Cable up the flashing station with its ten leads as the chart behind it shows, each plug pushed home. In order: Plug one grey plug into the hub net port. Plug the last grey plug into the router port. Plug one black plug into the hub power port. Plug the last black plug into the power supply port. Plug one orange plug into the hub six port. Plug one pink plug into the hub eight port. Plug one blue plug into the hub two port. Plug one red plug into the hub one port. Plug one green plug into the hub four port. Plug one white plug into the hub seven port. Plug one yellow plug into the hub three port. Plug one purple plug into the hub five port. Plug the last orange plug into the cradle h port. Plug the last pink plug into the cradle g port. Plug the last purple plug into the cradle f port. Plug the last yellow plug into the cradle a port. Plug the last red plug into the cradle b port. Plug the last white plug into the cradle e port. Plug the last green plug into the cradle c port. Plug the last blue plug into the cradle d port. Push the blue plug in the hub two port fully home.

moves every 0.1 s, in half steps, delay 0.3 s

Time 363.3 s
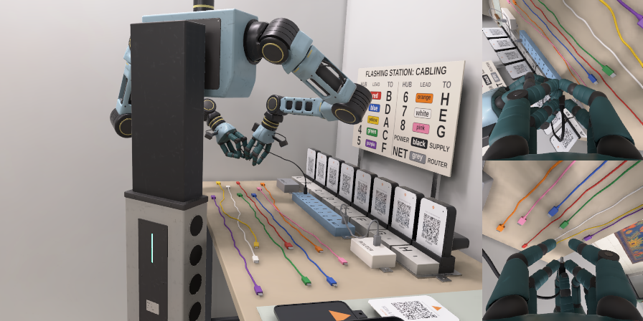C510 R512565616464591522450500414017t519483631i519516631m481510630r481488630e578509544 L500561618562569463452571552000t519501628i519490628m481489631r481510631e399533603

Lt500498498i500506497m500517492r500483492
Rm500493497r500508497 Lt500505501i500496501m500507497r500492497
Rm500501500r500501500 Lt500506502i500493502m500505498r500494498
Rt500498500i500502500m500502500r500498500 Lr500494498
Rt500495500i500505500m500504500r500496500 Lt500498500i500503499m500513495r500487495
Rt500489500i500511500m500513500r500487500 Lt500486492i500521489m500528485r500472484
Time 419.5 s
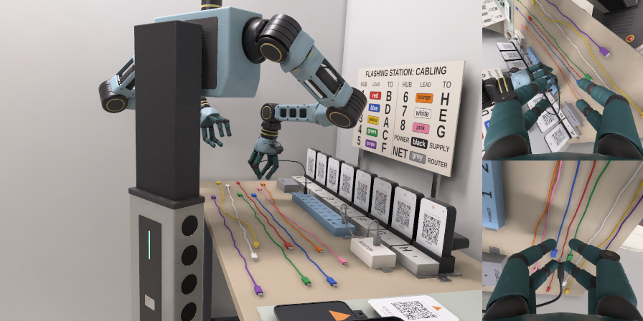C510 R520574603484598511414492449017t519484631i519517631m481507628r481486630e574512538 L484548624552571452448571548043t519530631i519470631m481470631r481530631e385512616

R531462499529470510500 L606506468
R524470501523478508500 L584512475
R514482500514486505500 L556516484
L534514490
R500498500501498501500 L515510495
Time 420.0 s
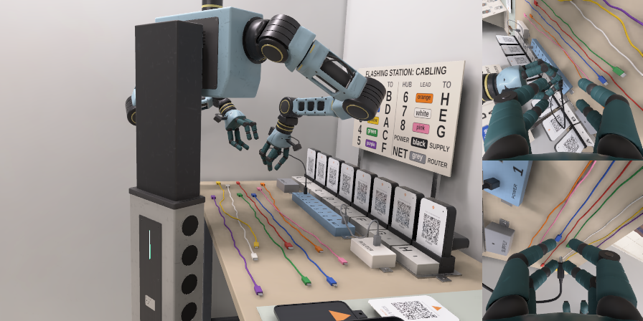C510 R527566604472592526429498429017t519484631i519517631m481507628r481486630e581505526 L508549618552571452447571548043t519530631i519470631m481470631r481530631e405524626

L506504497501500499500
hold
hold
hold
hold
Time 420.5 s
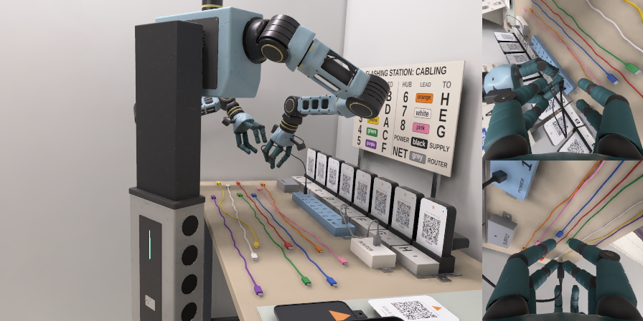C510 R529564605469591529432500427017t519483631i519517631m481507628r481486630e583503523 L514552616552571452448571548043t519530631i519470631m481470631r481530631e412528626

R497500497
L497500500
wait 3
L505504494500498503500t500495500i500504500m500505500r500495500
L511510491499496504500
L522520482499492510500t500495500i500504500
L529528478498490514500t500495500i500504500m500505500r500495500
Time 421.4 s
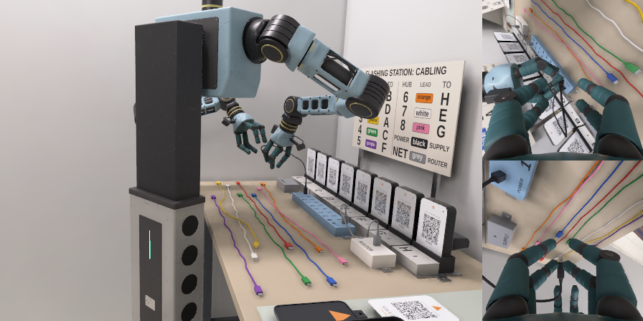C510 R528565604469591529432500427017t519484631i519517631m481507628r481486630e583504523 L514552616552571452448571548043t519530631i519470631m481470631r481530631e412528626

L529532475498488514500t500495500i500504500m500505500r500495500
L525530474498490511500t500495500i500504500r500495500
L513522474499494507500t500495500i500504500m500505500r500495500
L502514474t500495500i500504500m500505500r500495500
L496510477t500495500i500504500r500495500
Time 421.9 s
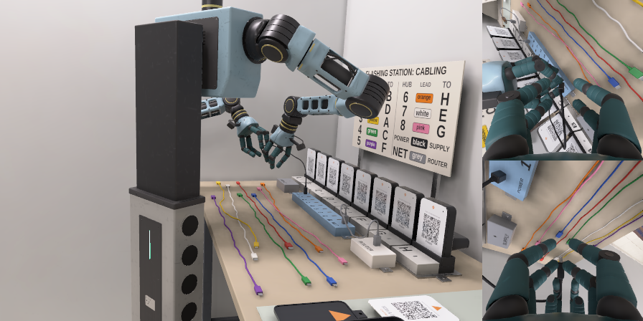C510 R528565604469591529432500427017t519484631i519517631m481507628r481486630e583504523 L518556613549574454441568544031t519522631i519475631m481477631r481523631e417530625

R497498500 L495508482t500495500i500504501m500504500r500495500
Lt500495500i500503501m500504500r500495500
Lt500495500i500502501m500504500r500495500
Lt500495500i500502501m500504500r500495500
Lt500495500i500502501m500504500r500495500
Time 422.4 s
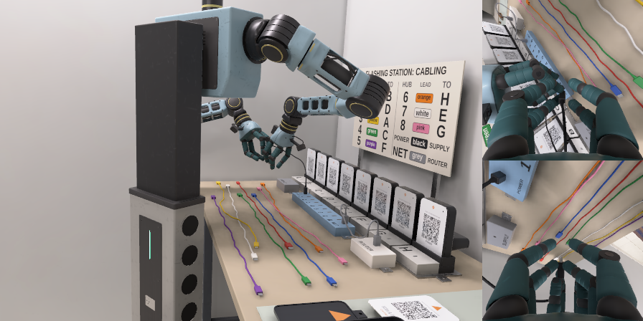C510 R528565604469591529432500426017t519484631i519517631m481507628r481486630e583504523 L519559609548575454438566542016t519515631i519483630m481483631r481516631e418531623

Lt500495500m500504500r500495500
Lt500495500i500502501m500499500r500501500
Li500503501m500499500
Li500503501r500501499
Li500504501
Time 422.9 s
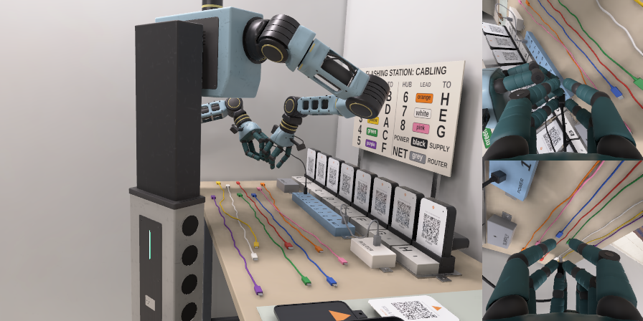C510 R528565604469591529432500427017t519483631i519517631m481507628r481486630e583504523 L519560608548575454438566542002t519507631i519489630m481487631r481511632e418531623

Li500505500
Lt500496498i500505498m500506498r500494498
hold
Lt500495498i500504497m500506498
hold
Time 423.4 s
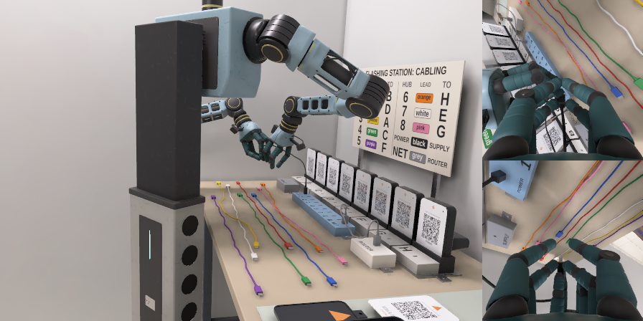C510 R528565605469591529432500427017t519484631i519517631m481507628r481486630e583504523 L519560608548575454438566542000t519505632i519492632m481486631r481512631e418531623

hold
Rm500493497r500508497
Rm500501500r500501500
Rt500498500i500502500m500502500r500498500
Rt500495500i500505500m500504500r500496500 Li500504498
Rt500489500i500511500m500514501r500489500 Lt500497498
Rt500491500i500509500m500519502r500488500
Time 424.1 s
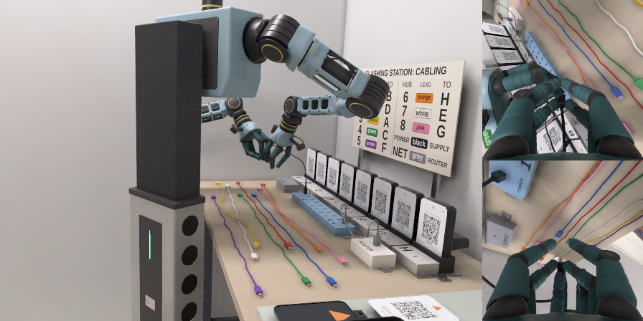C510 R528565605469591529432500427017t519483631i519517631m481508628r481484631e583504523 L519560608548575454438566543000t519504631i519492631m481487631r481511631e418531623

Rm500522503r500492500
Rm500519502
Rm500515501 Lt500497499i500503499
Rm500511501
Rm500506501
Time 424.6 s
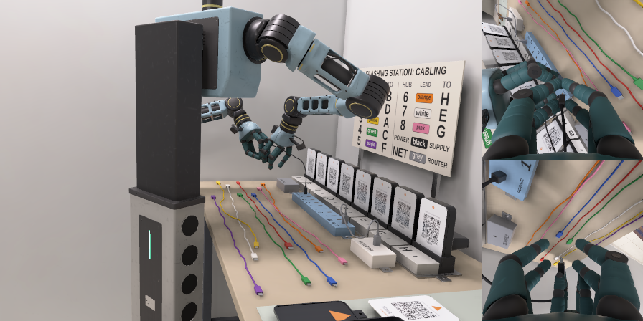C510 R528565605469591529432500427038t519473631i519526631m481526630r481473631e583503523 L519560608548575454438566543000t519505631i519492630m481487631r481511631e418531623

Rm500503501 Lt500497499i500502499
Rm500499501
Rm500496500
R501496496m500494500
R505492491m500493500 Lt500498499
R514484485m500493500
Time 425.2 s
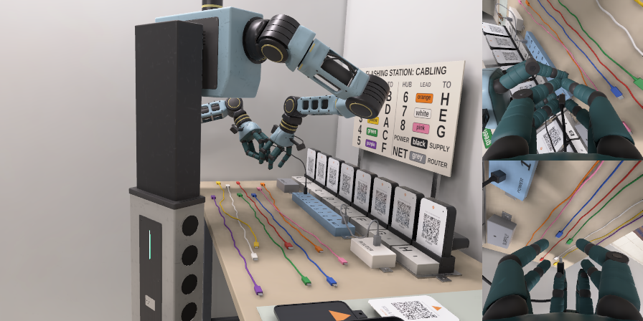C510 R528565604469591529432500427038t519473631i519527631m481537632r481473631e583504523 L519560608548575454438566543000t519504631i519492630m481487631r481511631e418531623

R522474479m500493499
R526472478500504500500m500495499 L500500503503502503500
R524478484500512500500 L505500513507506504500
R518490495501524501500m500499500 L511498529513512507500
R514504508501536501500 L519498547520520511500
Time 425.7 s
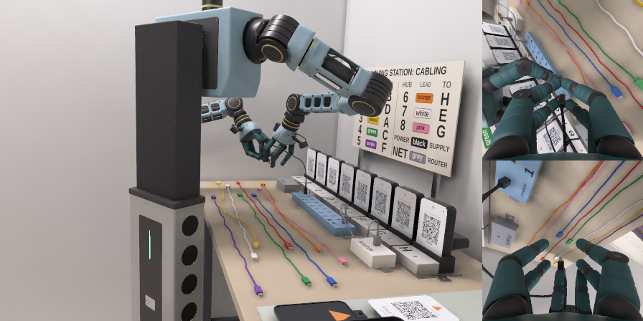C510 R531562602469591529432500427038t519473631i519527631m481529631r481473631e584502520 L519560608548575454438566542000t519504631i519491631m481487631r481511631e418531623

R509512517504546501500 L523500563526528513500
R506518522504550501500 L526500571530530515500
R505518524504552501500 L528500573532532516500
R505518524504552501500 L528498573533532514500
R504518523506552500500 L528498573532532516500
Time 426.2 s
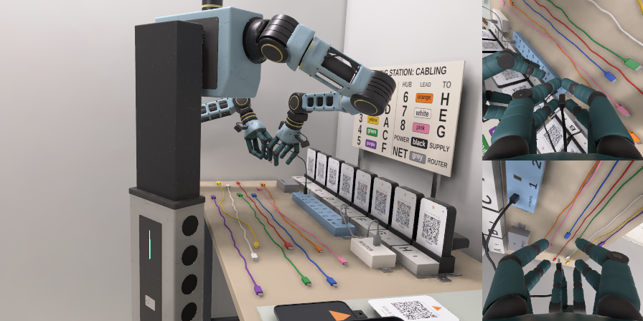C510 R535561603475590536418501442038t519473631i519527631m481527631r481473631e584501516 L522560616538582458440556557000t519504631i519491631m481487631r481511631e425530629

R504518523506552500500 L528498573532532516500
R504520523506550500500 L529498571532534516500
R505520524504550501500e478532521 L529500574533534514500
R505520524504552501500 L529500574533532514500
R504518525506552500500 L528500573533532514500
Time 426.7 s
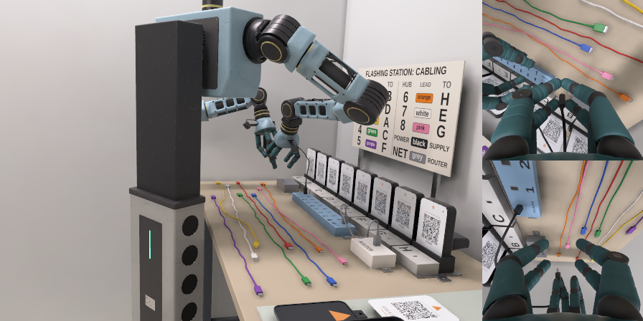C510 R536565608489589545403501475038t519473631i519527631m481527631r481473631e580507517 L528561631520593471451536579000t519504631i519491631m481487631r481511631e441525639

R505518524504552498500 L528500570533532514500
R505518524504550498500 L526506568530530515500
R502516521503546500500 L526524560527526512500
R501512517504538501500 L526550546520520508500
R500508511503526500500 L525572532514512505500
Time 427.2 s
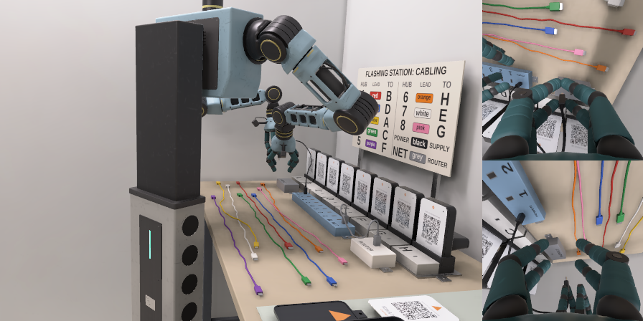C510 R538569613506588548401501510038t519473631i519527631m481527631r481473631e575514521 L534561646506599489469512594000t519504631i519491631m481487631r481511631e454517645

L525582518
L523574508
L520558502
L517538499
L511524500
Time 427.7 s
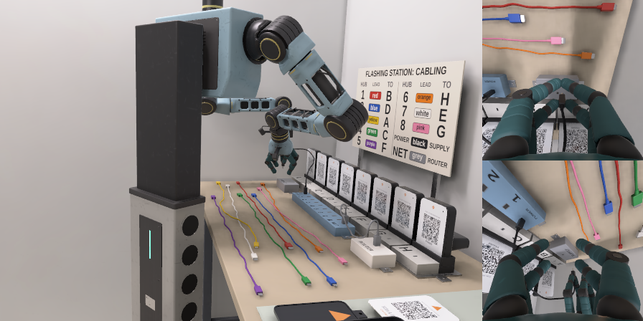C510 R539572616516587547405500531038t519473631i519527631m481527631r481473631e570519525 L539573655499600500479500598000t519504631i519491631m481487631r481511631e463513644

hold
L503506497
hold
hold
L499500499
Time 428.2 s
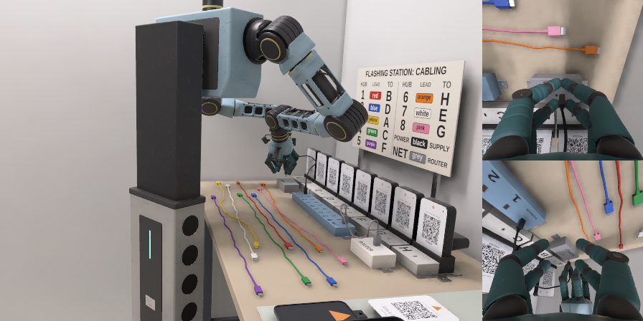C510 R539572616516587547405500531038t519473631i519527631m481527631r481473631e570519525 L543580655499600500479500598000t519504631i519491631m481487631r481511631e468513641

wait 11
L500498497
L503500497
L504502496
L507502496499502499500
L508504494
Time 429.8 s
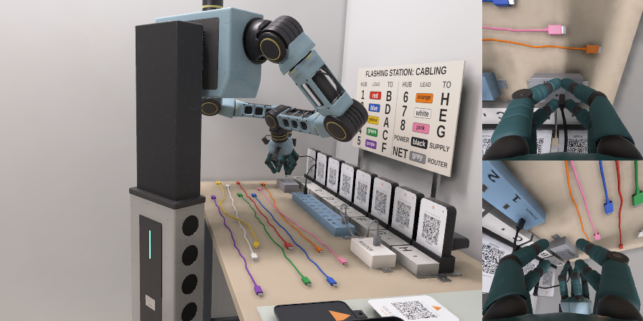C510 R539572616516587547405500531038t519473631i519527631m481527631r481473631e570519525 L543580655500600500479500598000t519504631i519491631m481487631r481511631e468514641

L510504493
L511504491
L510504493
L508504494499500499500
L508504494
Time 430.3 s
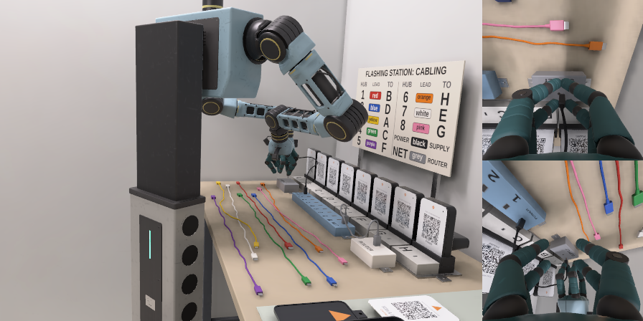C510 R539572616516587547405500531038t519473631i519527631m481527631r481473631e570519525 L545581654500600499480501598000t519504631i519491631m481487631r481511631e470513640

L505506494
L503508497
L499512499
L499512499
L499510499
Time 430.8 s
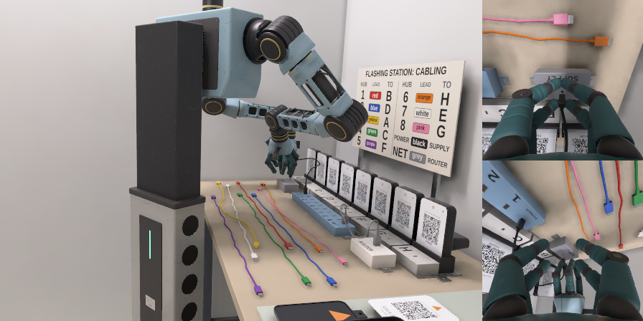C510 R539572616516587547405500531038t519473631i519527631m481527631r481473631e570519525 L547582653500600499480501598000t519504631i519491631m481487631r481511631e473513638

L499506499
hold
hold
hold
L497502500
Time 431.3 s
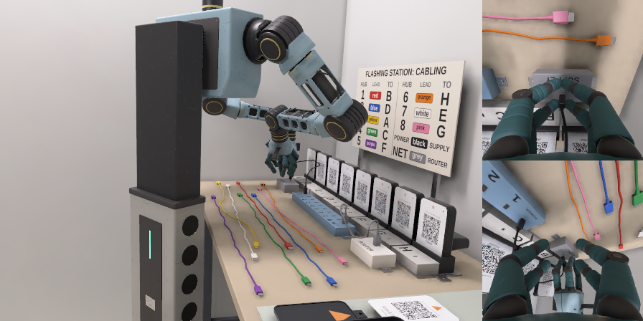C510 R539572616516587547405500531038t519473631i519527631m481527631r481473631e570519525 L547584653501600499480501598000t519504631i519491631m481488631r481511631e473513638

L496504499500498500500
hold
L496506499500498503500
hold
hold
L499502499
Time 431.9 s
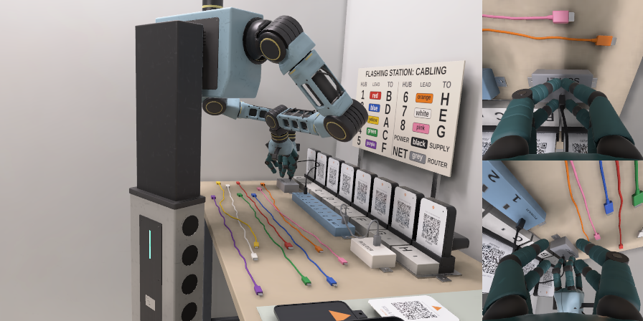C510 R539572616516587547405500531038t519473631i519527631m481527631r481473631e570519525 L547585653501600499479501598000t519504631i519491631m481488631r481511631e473513637

hold
hold
hold
hold
hold
